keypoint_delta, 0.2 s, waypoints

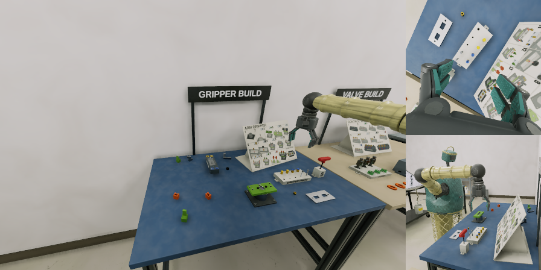R 563 338 700, 1 100 -1, -54 1 84, 90. Base. Camera 560, 0 39 92, 100 0 0

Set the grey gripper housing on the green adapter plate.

R443504509511501510484500490 B500500500
